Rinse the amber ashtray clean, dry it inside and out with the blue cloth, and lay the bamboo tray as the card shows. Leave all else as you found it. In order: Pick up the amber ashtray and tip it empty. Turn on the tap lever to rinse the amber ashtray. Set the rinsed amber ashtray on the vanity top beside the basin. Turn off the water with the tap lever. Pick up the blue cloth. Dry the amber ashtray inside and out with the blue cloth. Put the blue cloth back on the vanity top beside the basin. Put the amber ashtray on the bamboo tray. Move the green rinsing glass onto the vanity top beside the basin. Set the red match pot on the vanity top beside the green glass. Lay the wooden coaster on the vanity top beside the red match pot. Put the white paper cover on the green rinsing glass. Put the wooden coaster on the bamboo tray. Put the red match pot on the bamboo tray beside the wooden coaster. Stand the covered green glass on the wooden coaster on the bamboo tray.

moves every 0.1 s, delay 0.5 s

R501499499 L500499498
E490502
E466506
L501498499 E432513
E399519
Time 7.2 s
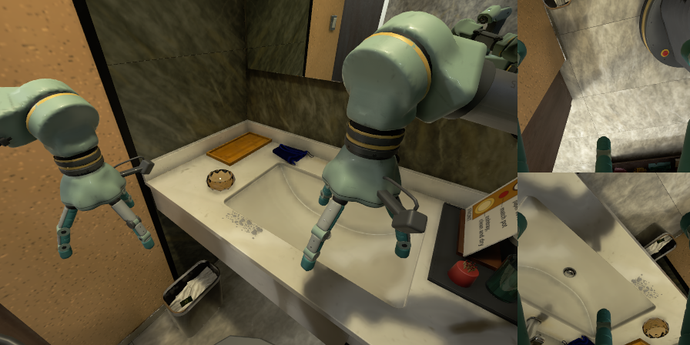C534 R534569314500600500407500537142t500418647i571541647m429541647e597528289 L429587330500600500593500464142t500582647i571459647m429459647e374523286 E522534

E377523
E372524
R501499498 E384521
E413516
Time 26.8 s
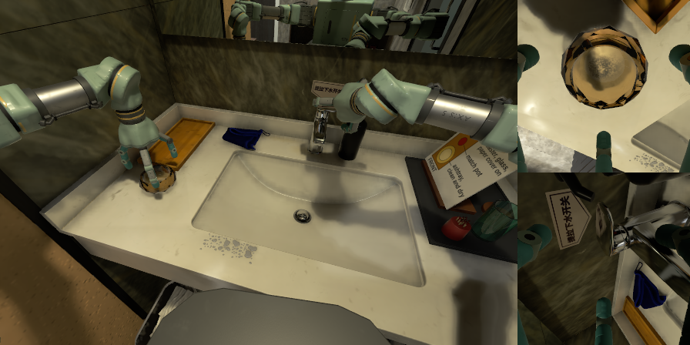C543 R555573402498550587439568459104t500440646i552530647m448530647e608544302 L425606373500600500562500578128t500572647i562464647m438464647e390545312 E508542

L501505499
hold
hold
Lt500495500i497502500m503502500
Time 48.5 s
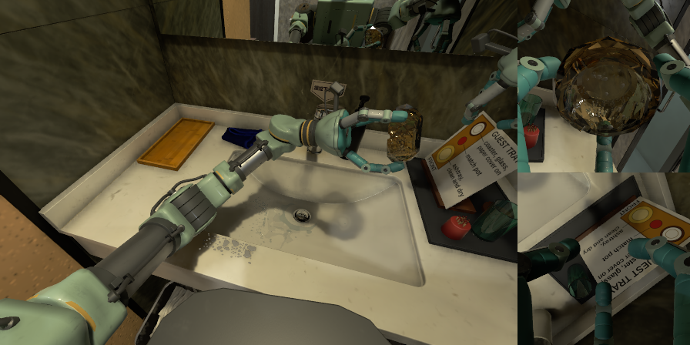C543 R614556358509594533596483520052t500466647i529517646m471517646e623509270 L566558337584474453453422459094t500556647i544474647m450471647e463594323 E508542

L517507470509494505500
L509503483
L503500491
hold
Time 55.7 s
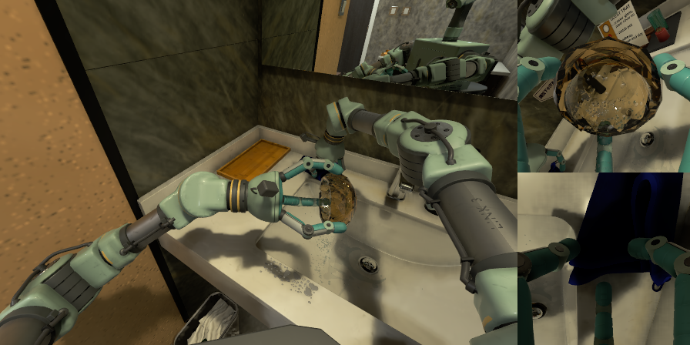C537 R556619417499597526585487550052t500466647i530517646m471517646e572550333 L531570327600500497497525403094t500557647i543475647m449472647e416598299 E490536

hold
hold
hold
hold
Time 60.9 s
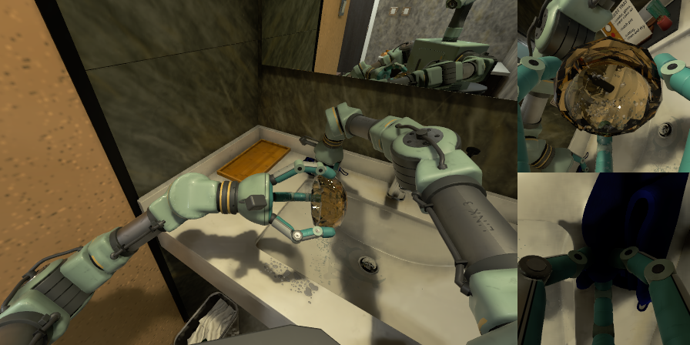C537 R556621418499596526585487550009t500484646i510505647m491505646e571552333 L529569327600500497498537407094t500557647i544475647m449472647e414599298 E490536

Li474516494
R499500497
hold
hold
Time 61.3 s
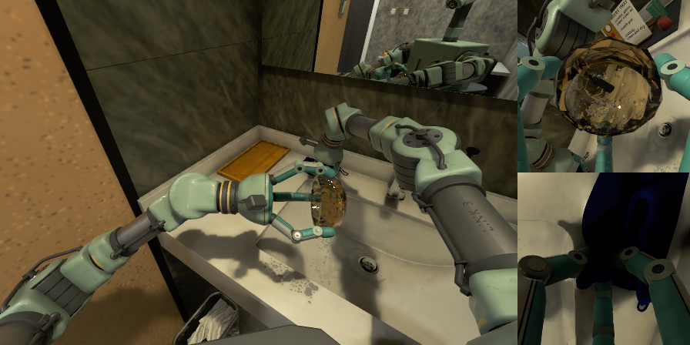C537 R556621418500596526585487550009t500484646i510505647m491505646e571553333 L529569327600500497498537407094t500557647i544475647m449472647e414599298 E490536

R499501497
hold
hold
R499496497
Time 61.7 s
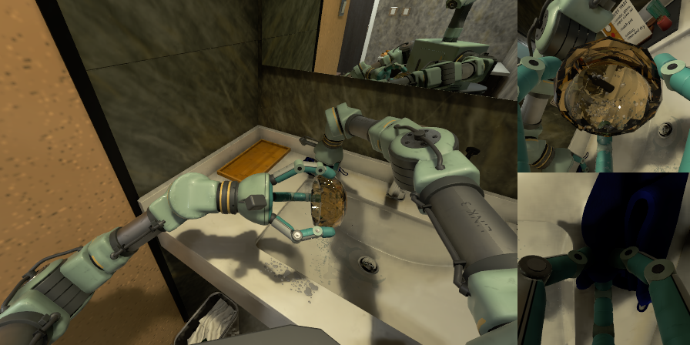C537 R556621418500596526585487550009t500484646i510505647m491505646e571553334 L529569327600500497498537407094t500557647i544475647m449472647e414599298 E490536

R499492497
R499484497
R499474496t500530480i461478463m536480465
R498458493t500525485i466481472m531483474
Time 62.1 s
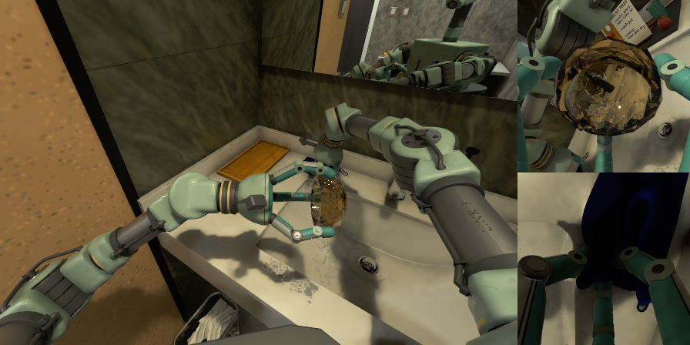C537 R556621418500596527585487550009t500484646i510505647m491505646e571553334 L529569327600500497498537407094t500557647i544475647m449472647e414599298 E490536

R496444488t500520489i473485480m525486481
R495433484t500516492i477487485m521489486
R494428482
R493427480499501500500
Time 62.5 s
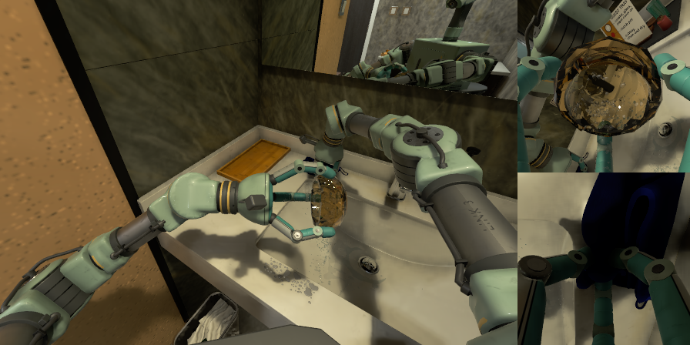C537 R556618417500597526585487550009t500484646i510505647m491505646e571550333 L529569327600500497498537407094t500557647i544475647m449472647e414599297 E490536

R493428478498502501500
R493431472497506503500
R493437465495510505500i476487484
R493450459493515507500
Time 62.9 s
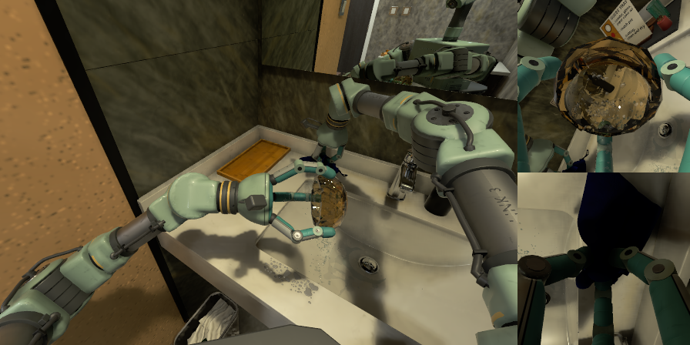C537 R554599414499596527585487550010t500483647i510505648m491505647e575538330 L529569327600500497498537407094t500557647i544475647m449472647e414599298 E490536

R494463457491519509500t500519490i474486482m523487483
R495474456490521510500t500522488i470484478m527485480
R495481457490521510500t500526485i467482473m530483475
R495484457490521510500t500528483i464481469m532481471
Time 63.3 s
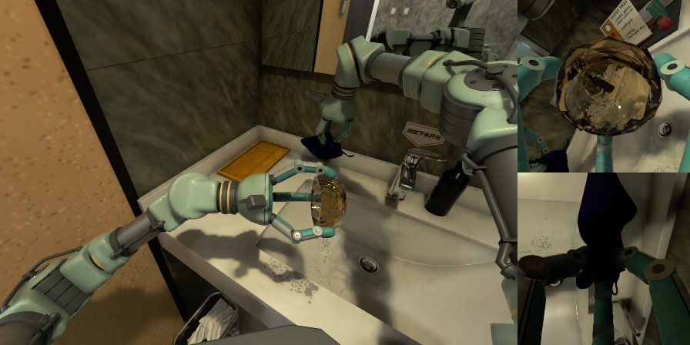C537 R553577407498597524588490546011t500482647i510505648m491505647e578524325 L529569327600500497498537407094t500557647i544475647m449472647e414599298 E490536

R495485457490521510500t500531480i461479464m535480466
R495485458490521510500t500534477i458478459m537479462
R496485458490521510500i458479459
R496485458489521511500
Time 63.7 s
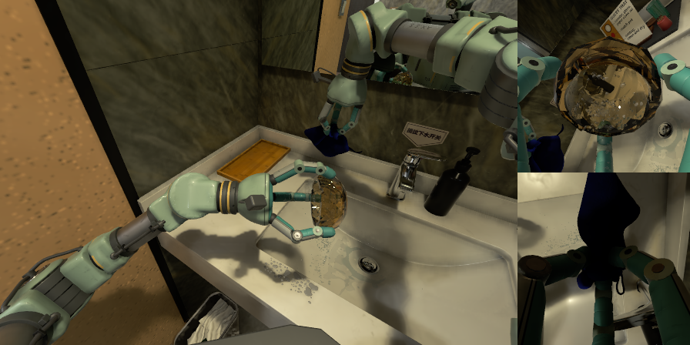C537 R551567393492599515596503526010t500483647i511504647m492505646e585516320 L529569327600500497498537407094t500557647i544475647m449472647e414599298 E490536

R496485458489522511500
R495486457489522511500
R495485457490521510500
R495485457490521510500e525502481
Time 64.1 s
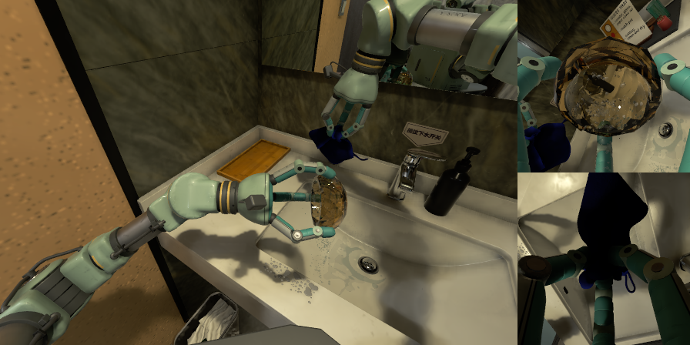C537 R549563380484598507599516502009t500483647i512503647m493504646e593514314 L529569327600500497498537407094t500557647i544475647m449472647e414599298 E490536

R496485458490521510500
R496486458490521510500
R496486457490521510500
R495486457490521510500m534479463
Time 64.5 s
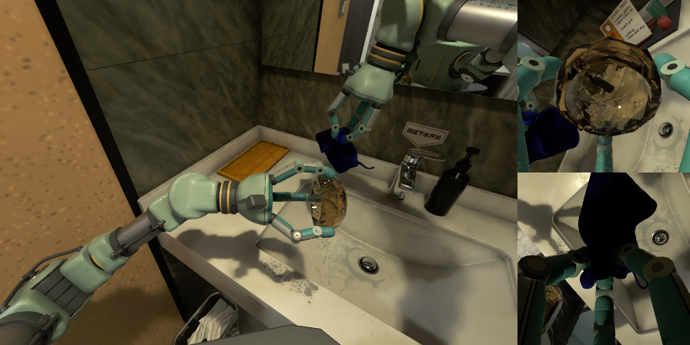C537 R548558366474596501594526476009t500483647i512502647m494504646e603514308 L528569327600500497498537407094t500557647i544475647m449472647e413599298 E490536

R495485457490522511500
R495486457489522511500
R495485458489522511500
R496486458489521510500
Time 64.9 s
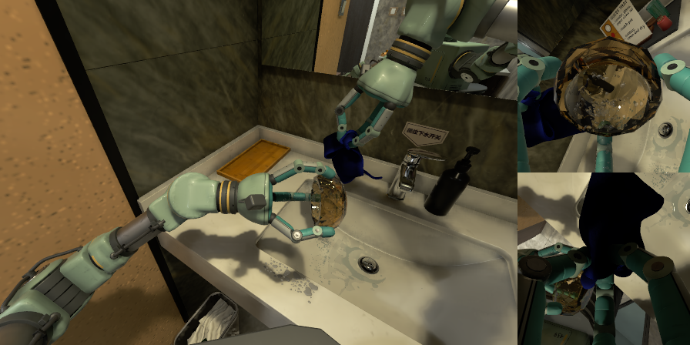C537 R547554353463593498582532453008t500483647i513502647m495505646e612516301 L528569327600500497498537407094t500557647i544475647m449472647e413599298 E490536

R496486459490520510500e521512477
R496488465492517508500
R497491474494513506500
R497495484496508504500
